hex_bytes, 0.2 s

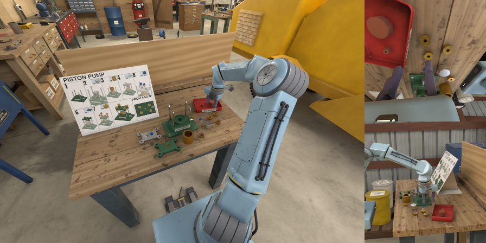R 183 483 644, 0 100 1, 62 1 -79, 48. Base. Camera 573, 0 69 73, 100 0 0

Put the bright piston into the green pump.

61B966865800800800563800800800
